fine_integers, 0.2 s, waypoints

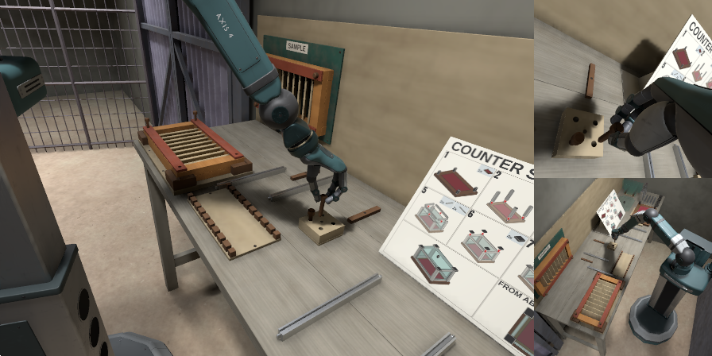R -61 -660 105, 0 0 -100, -20 -98 0, 9, tips 14 36 124, 24 60 126, 6 58 125. Base. Camera -598 -374 482, 84 -24 -49, -25 -97 3
-6122,-65969,10495,31209,-3169,-20,859,1403,3584,12416,2446,6050,12595,571,5834,12484,0,0,0

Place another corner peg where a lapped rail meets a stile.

1336,-62540,14390,31369,-1448,-77,0,1810,5430,11767,2158,4883,12168,574,5066,12164,-8,0,3
